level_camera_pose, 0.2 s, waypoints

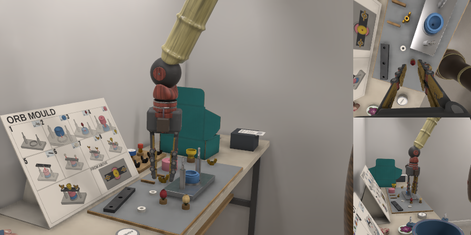R -26 336 954, 0 100 4, 100 0 -6, 34. Camera 1259, 1 19 98, 100 -4 0
R494584489500600504600500494034

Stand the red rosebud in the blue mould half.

R493588488500600501600500493034
